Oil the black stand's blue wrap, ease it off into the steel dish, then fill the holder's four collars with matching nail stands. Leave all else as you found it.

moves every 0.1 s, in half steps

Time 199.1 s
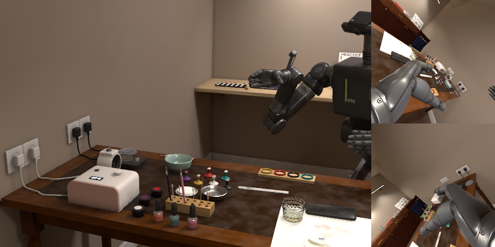C516 R580582690476508403403487523096t515488623i521606624m504606625r487607622l472604602e606650770 L652624636411502545545505589096t515512623i521394624m504394625r487393622l472396602e768662666

R501498501 L501498501
R501492501e512504487 L501492501
R503478503499500501500e536506465 L501478501499500501500e501482499
R504462504e555496454 L503462503e503464497
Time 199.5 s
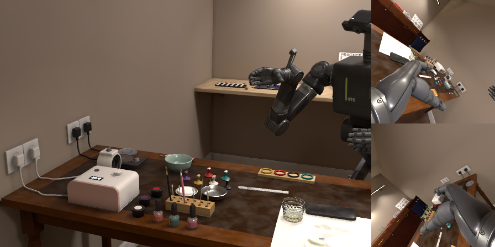C516 R580579690476508403403487523096t515488623i521606624m504606625r487607622l472604602e609650767 L652621636411502545545506589096t515512623i521394624m504394625r487393622l472396602e768661666

R504450504e558480451 L503450503e503454497
R504442504e556468448 L503442503e497452497
R501448501e549464462 L501448501e499452499
R499456501e544464474 L499456501e501452501
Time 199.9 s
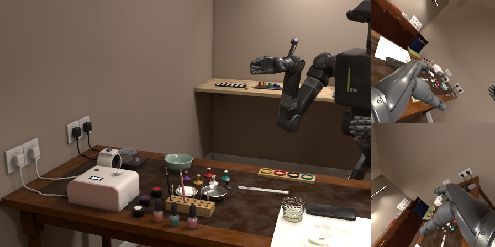C516 R580568690476508403403487523096t515488623i521606624m504606625r487607622l472604602e620644757 L652610636411502545545506589096t515512623i521394624m504394625r487393622l472396602e768651665

R499458501e541462477 L499458501e503454500
R499460501e538462480 L500460500e503454500
R499462501e537462481 L501460501e503456503
R499460501e538460477 L499458501e501456501
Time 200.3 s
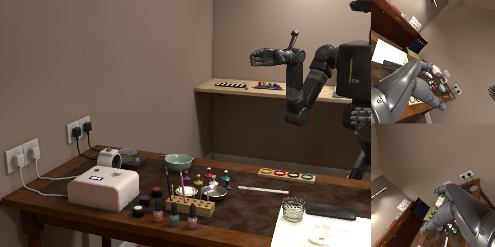C516 R580559690476508403403487523096t515488623i521606624m504606625r487607622l472604602e629635752 L652601636411502545545506589096t515512623i521394624m504394625r487393622l472396602e769641665

R499460501e541458474 L499460501e501456501
R499468499e545460476 L499466501e504456502
R497478500e551466479 L499478501501500499500e508456503
R497492500501500499500e542482478
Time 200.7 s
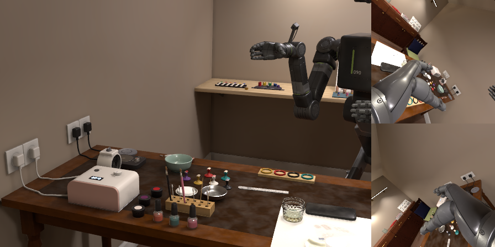C516 R580553690476508403403487523096t515488623i521606624m504606625r487607622l472604602e638627748 L652595636411502545545505589096t515512623i521394624m504394625r487393622l472396602e770631666

R499498501e522494483
hold
hold
hold
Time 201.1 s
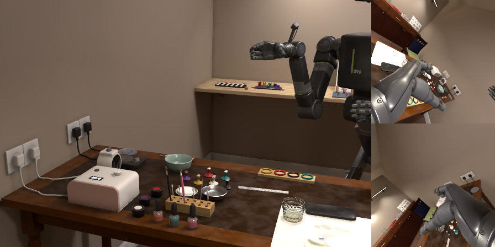C516 R580554690476508403403487523096t515488623i521606624m504606625r487607622l472604602e641626745 L652595636411502545545505589096t515512623i521394624m504394625r487393622l472396602e770630666

hold
B503497502
B509492507
B516486512
B522481516
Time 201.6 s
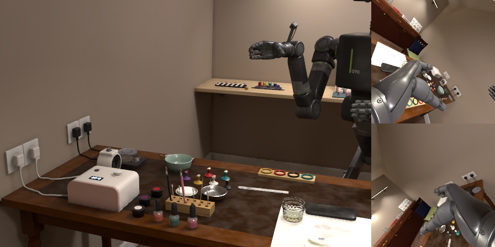C516 R577553688478508403403487521096t515488623i521606624m504606625r487607622l472604602e636626744 L651595635410502543543505590096t515512623i521394624m504394625r487393622l472396602e767631667

B527476520
B533471524
B538467528
B543464532
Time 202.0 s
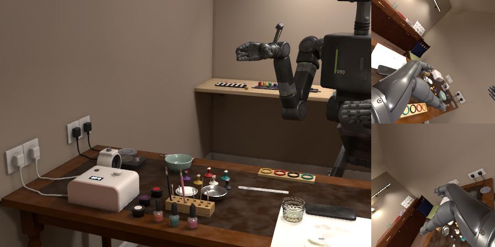C516 R563553678485508401402487514096t515488623i521606624m504606625r487607622l472604602e618626738 L640595630407502536536505593096t515512623i521394624m504394625r487393622l472396602e754631670

L496500498 B547461535
B549458536
B551457537
B553456539
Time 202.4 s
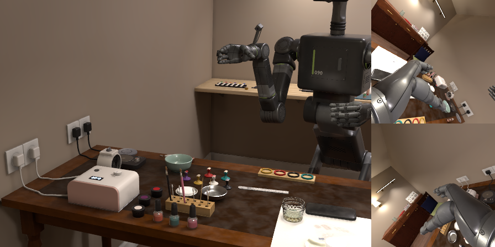C516 R543553660496508400401487503096t515488623i521606624m504606625r487607622l472604602e592626726 L625595621403502526526505596096t515512623i521394624m504394625r487393622l472396602e734630674

B553456539
B554455540
B552456538
B550457537
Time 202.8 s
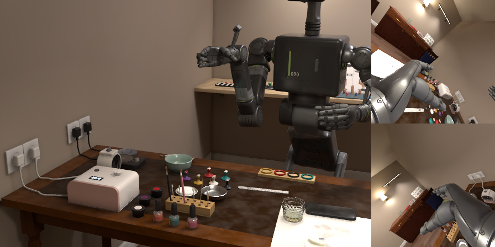C516 R525553638508508401401487491096t515488623i521606624m504606625r487607622l472604602e565626710 L610595610401502514514505599096t515512623i521394624m504394625r487393622l472396602e713630675

B547460534
B545463533
B540466530
B535470526
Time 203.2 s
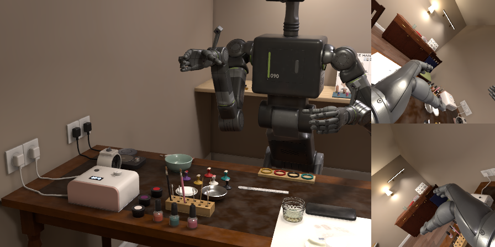C516 R510554619518509402403488481096t515488623i521606624m504606625r487607622l472604602e544626694 L599595599400502504504505600096t515512623i521394624m504394625r487393622l472396602e695630674

B529474522
B524479518
B518484514
B512490509
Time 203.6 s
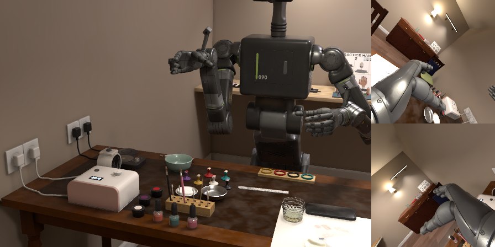C516 R504554607524508403404488476096t515488623i521606624m504606625r487607622l472604602e533626685 L593595592400502499499505600096t515512623i521394624m504394625r487393622l472396602e684630673

B505496504
hold
hold
hold
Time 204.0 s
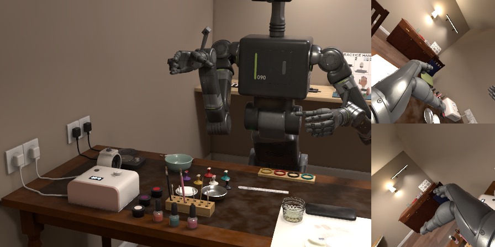C516 R504553606524508403404487475096t515488623i521606624m504606625r487607622l472604602e532626683 L593595592400502498498505600096t515512623i521394624m504394625r487393622l472396602e683630673

hold
hold
hold
hold
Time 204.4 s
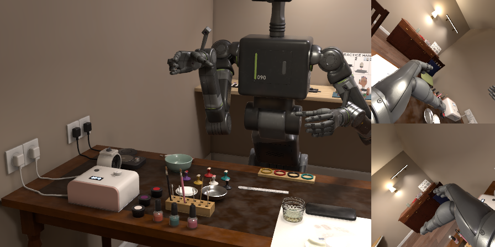C516 R504553606524508403404487475096t515488623i521606624m504606625r487607622l472604602e532626683 L593595592400502498498505600096t515512623i521394624m504394625r487393622l472396602e683630673

hold
hold
Ri498500500m500487500r500495501
Ri496500500m500461491r500472499l501485506
Ri495500500m501443468r501440477l505454502
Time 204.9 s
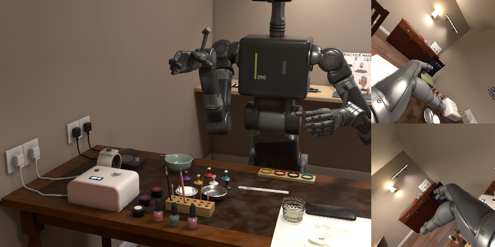C516 R504553606524508403404487475089t515488623i518605624m504579621r487588622l473595606e532626683 L593595592400502498498505600096t515512623i521394624m504394625r487393622l472396602e683630673

Rm502453454r502441452l507437478
Ri498500500m502477460r505466447l506453454
Rr503492468l504481457
Rm501499493r500500492l500500479
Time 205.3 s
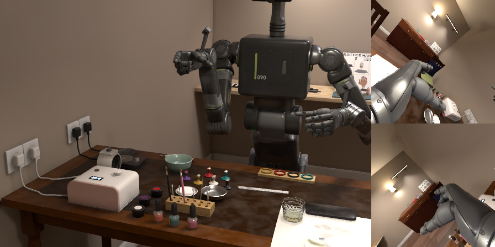C516 R504553606524508403404487475072t515488623i516605624m506544576r491540568l478538564e532626683 L593595592400502498498505600096t515512623i521394624m504394625r487393622l472396602e683630673

Rm500500498r500500498l500501493
Rr499500498
Rl501500498 Li499500500m500513500r500505501
Li496500500m500539491r500528499l501515506
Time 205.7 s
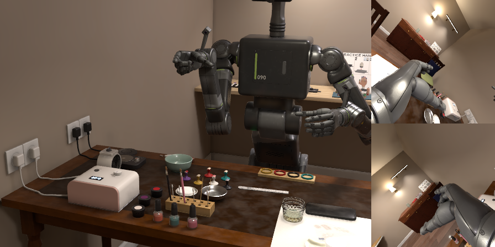C516 R504553606524508403404487475072t515488623i516605624m506544575r490540567l479539560e532626683 L593595592400502498498505600096t515512623i521394624m504402625r487396622l472396602e683630673

Li495500500m501556468r501560478l505546502
Li495500500m502546454r502559452l507563478
Lm502523460r504534447l506547454
Lm501506479r502508466l504519457
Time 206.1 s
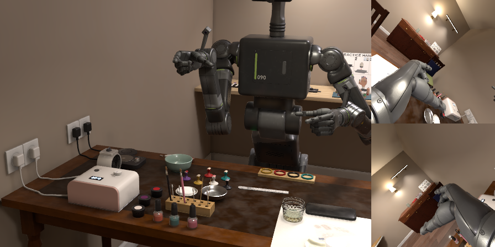C516 R504553606524508403404487475072t515488623i516605624m506544575r490540567l479539560e532626683 L593595592400502498498505600072t515512623i515395624m506456578r490460572l479462573e683630673

Ll500500479
Ll500499493
Lm500500499l500500498
R497504500503500500500t500504501i500497501 Lt500496501i500509502l501500498
R493518498510500502500t500509501i500491501e471504510 L497502500499504496500t500491502i500515502
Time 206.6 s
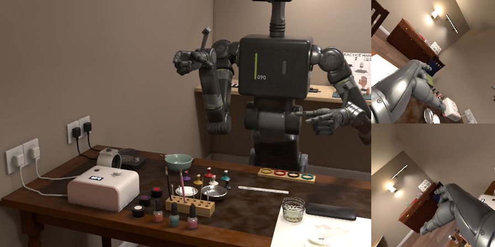C516 R504554606524509403404487475071t515489623i516605624m506544575r490540567l479539560e532626683 L593595592400502498498505600070t515511623i515397624m506456574r490460566l478461560e683630673

R490534495518500503500t500511501i500489501e445504519 L497508500498506489500t500489501i500516501
R486550494528500505500t500513500i500488500e425502527 L496512498497508484500t500487500i500511500
R485558492532500506500t500512500i500488500e416496529 L496512498497512484500t500490500i500510500
R482564492535500506500t500513500i500487500e412490530 L496514498497514481500t500489500i500512500
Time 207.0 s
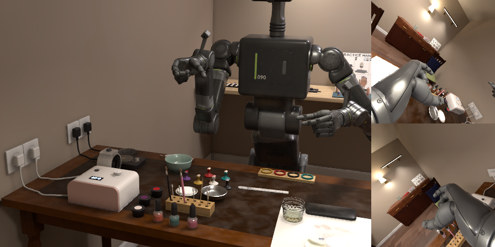C516 R501564604523527407404489473048t515504624i516590625m506544575r490540567l479539560e518627688 L592598591401511504505507600046t515497624i515414626m506456574r490460566l479461560e688625669

R484564491535500506500t500514500i500487500e422484524 L496516498496512480500t500488500i500511500
R484564491535502506500t500513500i500487500e450484513 L496516498496512480500t500489500i500512500
R484564491535500506500t500510500i500488500 L496516498496514480500t500490500i500512500
R485562489535500506500t500509500i500489500 L497516497496514480500t500491500i501513500
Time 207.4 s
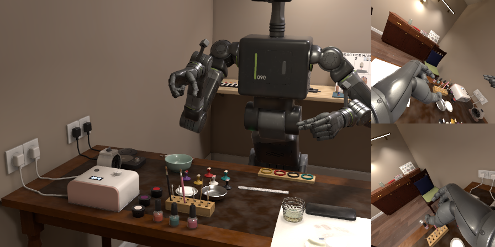C516 R498580602521552417405491471025t515519624i516573625m506544575r490540567l479539560e506624692 L592602591404526513516508598026t515484625i515429626m506456574r490460566l479461560e693619662

R485564489537500505500t500508500i500489500 L497516497496512480500t500491500i500506500
R485564489537500505500t500509500i499496500 L496516498496512480500t500489500i500505500
R484564488536500508500t500508500i500496500 L494516500496512480500
R484564488536502508500t500504500i500497500 L494516500496512480500t501489497i502515496m500500499r500500498l500500499
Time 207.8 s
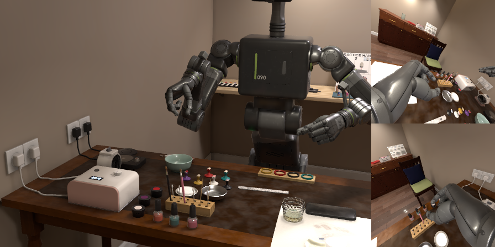C516 R495595600517573434405495469010t515529624i515565625m506544575r490540567l479539560e504622690 L591607591411540521526508596010t515472625i515437626m506456574r490460566l479461560e693615657

R485564489535502506500t500500499i500499500 L494516500496514480500t500498500i500501500m500501500r500500499l500501500
R485564489535500506500t501511496i502488496m500500498r500501498l500500499e491484490 L496516498496514480500t500494498i501505498m500501500l500500499
R484566488535500506500t500502500i500499500m500500499r500500499l500499500e489484488 L496516498496512480500t501485495i502512495m500500498r500499498l500500498
R485570484532502506500t500509498i501490497m500500499r500500498l500500499e497486484 L494516500497512479500t499500501i499496501m500499500r500500501l500499500
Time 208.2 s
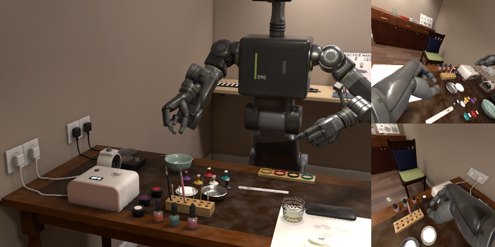C516 R491610598513588455405498469000t516536622i517557623m506544573r490540566l479539559e502619688 L591612590420554528537506593000t516463622i517447623m506457574r490460565l479461559e692612652

R487574479529502506500t502518493i503483492m500500497r500500497l500500498 L494516500497512479500m500500501l500500501
R487572474522500504500t499496501i499504501m500499500r500500499l501500499 L494514500496512480500
R490566471515500502500t499492503m500500502r500500502l501500501 L494514500495512483500
R492560470m500500502r500500502 L496512501497512484500
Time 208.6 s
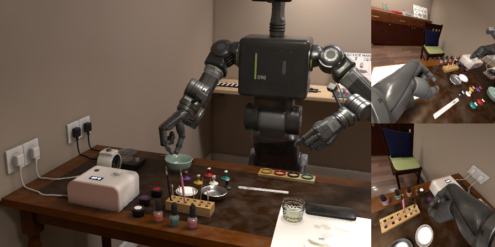C516 R489626592509595472405500469000t515536623i516558624m506543573r490540565l479539558e504617684 L590616590432565533546502589004t515468625i515440626m506457575r490460566l479461560e690609646

R493554471m500500501 L497508503497508487500
R495548473e496494496 L497506503498506491500
R497538479e486488496 L497502503498504494500
R496518490 L497500503
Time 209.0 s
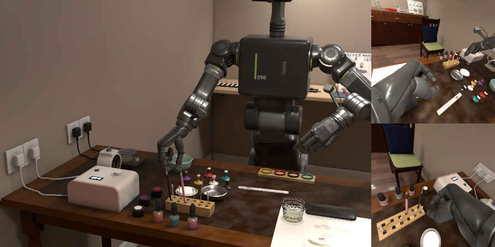C516 R488637586509596472405500469005t515532625i515561625m506543574r490540566l479539559e504616683 L590618590439571535550500586005t515468625i515439626m506457575r490460566l479461560e688608644

R499502499500500500500
hold
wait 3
L500496503
R500496503
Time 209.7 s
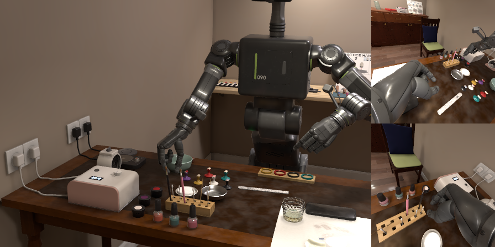C516 R488638586509596473405500469005t515532625i515561625m506543574r490540566l479539559e504616683 L590618590439571535550500586005t515468625i515439626m506457575r490460566l479461560e688608644

L498496504
hold
hold
R498518494497500500500
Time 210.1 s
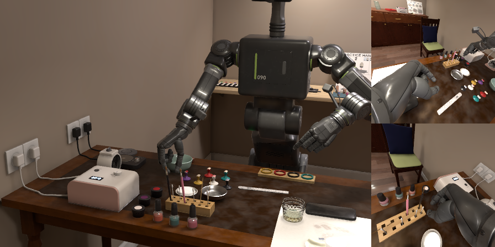C516 R488638586509596473405500469005t515532625i515561625m506543574r490540566l479539559e504616683 L589618590439571535550500586005t515468625i515439626m506457575r490460566l479461560e688608644

R497538484
R501544483
R501536486497500500500
R501530492
